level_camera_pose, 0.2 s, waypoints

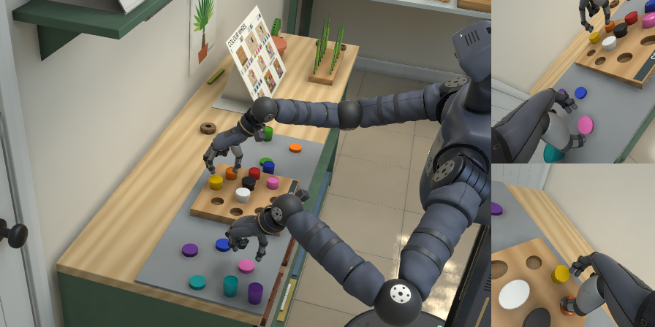R 4 1025 1502, 0 100 1, -100 0 -5, 50, tips 15 14 124, 24 79 125, 7 79 125, -10 40 66, -22 39 59. L 75 1042 1168, 0 100 1, 81 0 -59, 50, tips 15 -14 125, 24 -79 125, 6 -79 126, -10 -40 66, -22 -39 59. Base. Camera 1111, 4 55 83, 100 -7 0
R501756625500600501400500495050t500500500i500500500m500500500r500500500l500500500 L519761542500600501581500441050t500500500i500500500m500500500r500500500l500500500 B500500500

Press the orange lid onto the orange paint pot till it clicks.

R510755635500600500400500497050r500500499 L519761542500600500581500441050t500499500l500501500
